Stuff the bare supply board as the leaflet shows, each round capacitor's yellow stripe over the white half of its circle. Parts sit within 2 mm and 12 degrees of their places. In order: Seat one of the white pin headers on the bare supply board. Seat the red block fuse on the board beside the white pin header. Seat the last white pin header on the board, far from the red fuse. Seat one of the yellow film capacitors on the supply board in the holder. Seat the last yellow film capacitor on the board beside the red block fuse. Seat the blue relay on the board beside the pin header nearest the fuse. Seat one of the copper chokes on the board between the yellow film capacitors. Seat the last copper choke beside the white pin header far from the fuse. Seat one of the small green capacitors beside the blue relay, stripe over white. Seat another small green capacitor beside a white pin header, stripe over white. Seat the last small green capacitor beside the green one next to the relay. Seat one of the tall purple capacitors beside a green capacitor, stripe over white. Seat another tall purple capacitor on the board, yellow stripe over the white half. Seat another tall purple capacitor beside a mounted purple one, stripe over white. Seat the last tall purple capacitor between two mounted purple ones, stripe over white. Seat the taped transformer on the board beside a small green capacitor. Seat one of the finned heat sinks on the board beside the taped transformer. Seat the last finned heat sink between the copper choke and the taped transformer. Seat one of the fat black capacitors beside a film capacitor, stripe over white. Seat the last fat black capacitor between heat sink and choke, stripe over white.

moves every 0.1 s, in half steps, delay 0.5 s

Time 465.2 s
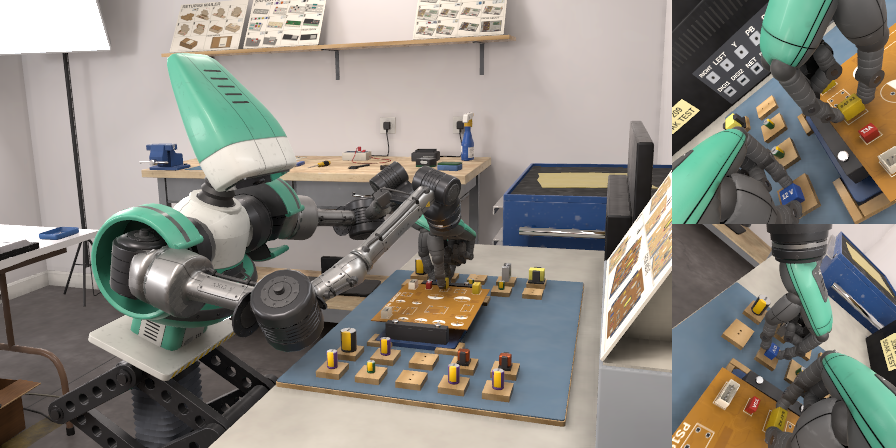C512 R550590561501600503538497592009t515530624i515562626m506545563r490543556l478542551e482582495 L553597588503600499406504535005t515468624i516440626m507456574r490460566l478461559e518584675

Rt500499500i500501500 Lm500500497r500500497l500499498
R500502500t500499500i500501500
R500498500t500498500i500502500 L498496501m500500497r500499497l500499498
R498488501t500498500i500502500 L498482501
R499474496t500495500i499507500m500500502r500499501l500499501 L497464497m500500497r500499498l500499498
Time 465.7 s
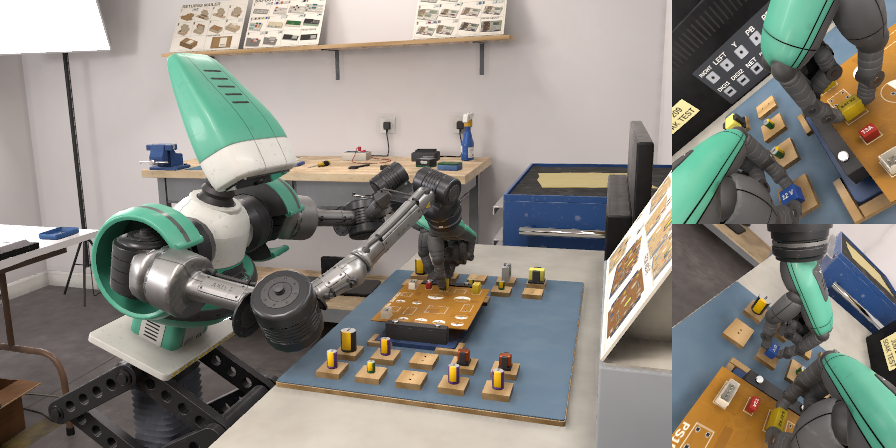C512 R550591561501600503538497592009t515529624i515562626m506545563r490543556l478542551e482582495 L553597588504600499406504535004t515468624i516442626m507456569r490460561l479460555e518584675

R496464478t500495500i500507500m500501504r500499502l500500503 L485446482
R496464455t500497500m500499505r500498506l501498505 L473442461
R496478425m500498507r500499504l501499503e481488464 L457454428t501489497i502511496m500499499r500499499e543462427
R495492404r500498506l501498505 L442472406e540434422
R492498390m500499505r500499505 L435484398e531420423
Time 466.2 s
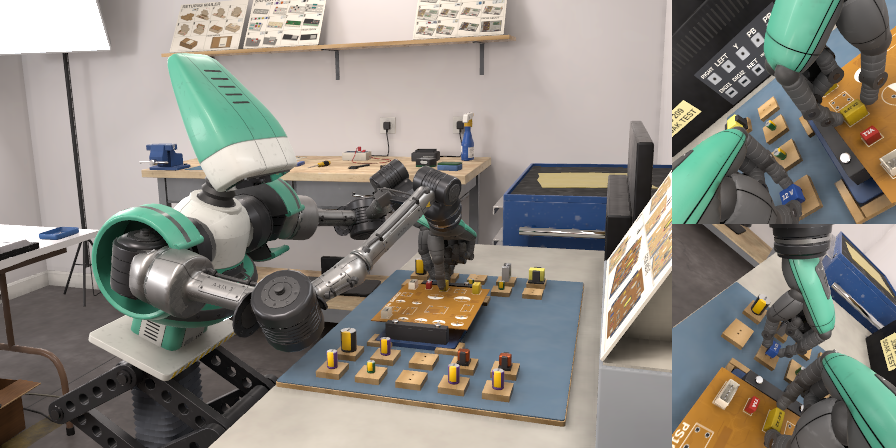C512 R550590561501600503538497592014t515526624i515565626m506545563r490543556l478542551e482582495 L553595588503600499406504535004t515468624i516442626m507456565r490459558l478459553e518584675

R490498385m500500502 L435496403499502498500r499499499l500500499e519418425
R492502384m500500502r500500502l500500502 L449512425e511446436
R494500383 L466522448500500500500e507476455
R494500383501498502500 L482524475
R494498383 L493516494
